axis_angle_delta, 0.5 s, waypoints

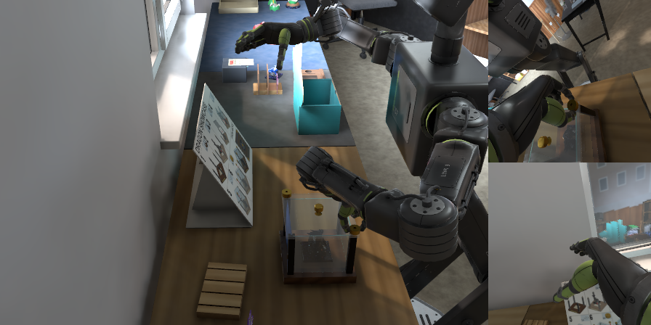R 454 -92 1278, 50 72 -47, 86 -36 35, 96, tips 15 -12 123, 21 106 124, 4 106 125, -13 107 122, -28 104 102. L 242 223 971, -1 -1 -100, 92 38 -1, 8, tips 10 -31 123, 20 -65 126, 6 -44 70, -9 -41 63, -22 -40 57. Camera 480 1144 1754, 1 -84 -54, -100 0 -2

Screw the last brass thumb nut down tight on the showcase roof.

right position: 0.0 0.0 0.0
left position: 0.1 0.0 0.0; rotation: -0.03 -0.74 -0.67 0.1; gripper: 0.0; thumb: -0.6 -1.2 -0.1; index: 0.7 1.1 -0.3; middle: 0.0 0.0 0.0; ring: 0.0 0.0 0.0; little: 0.0 0.0 0.0
